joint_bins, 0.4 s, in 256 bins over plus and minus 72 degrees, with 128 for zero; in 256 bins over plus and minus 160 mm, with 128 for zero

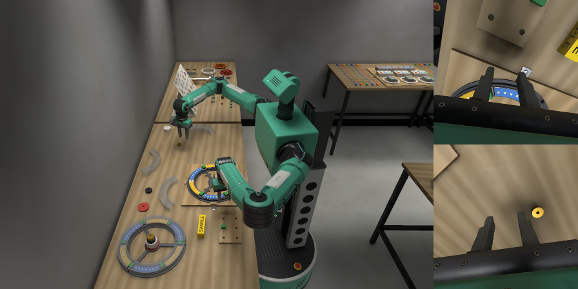R joints 96 63 -93 110 -87 91 -8, 539 -340 126, 0 0 -100, 82 -57 0, 37. L joints 108 48 -113 137 -88 75 0, 384 179 84, 0 0 -100, 100 5 0, 37. Torso joints 595. Base. Camera 577 1145 1104, -13 -80 -58, -99 17 -1

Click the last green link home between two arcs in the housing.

128 128 128 128 128 128 128 85 132 154 122 124 126 133 79 85 129 128 128 128
